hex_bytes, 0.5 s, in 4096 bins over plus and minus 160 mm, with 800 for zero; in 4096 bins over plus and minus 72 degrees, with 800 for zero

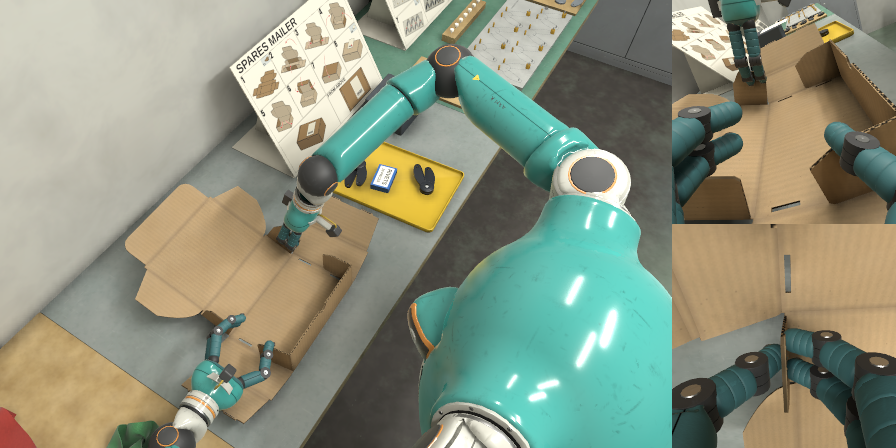R -96 1014 749, -25 96 14, -50 -1 -87, 0, tips 0 -7 145, 12 7 145, -12 7 147. L -157 988 508, 44 14 89, 76 46 -45, 54, tips 0 36 145, 12 -35 146, -12 -36 147. Base. Camera 1881, 0 79 61, 100 1 0

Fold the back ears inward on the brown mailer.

99080880A7FD737800FFF8008008008008008008008008007FE7FD80680180380680E800800800800800800800800800800800800
